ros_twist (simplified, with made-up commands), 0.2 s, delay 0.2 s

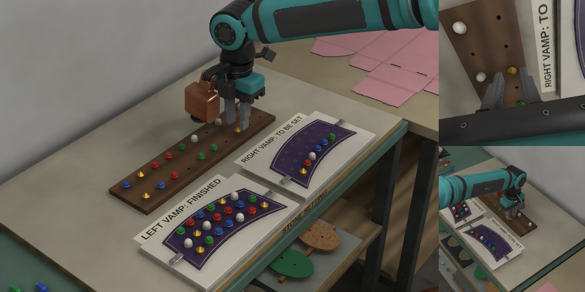R 597 286 863, 0 0 -100, -94 -33 0, 26. Camera -405 901 1648, 70 -40 -59, -51 -86 -3

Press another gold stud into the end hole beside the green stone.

twist: {linear: {x: 0.002, y: 0.000, z: -0.035}, angular: {x: 0.00, y: 0.00, z: 0.00}}
gripper: {position: 0.026}
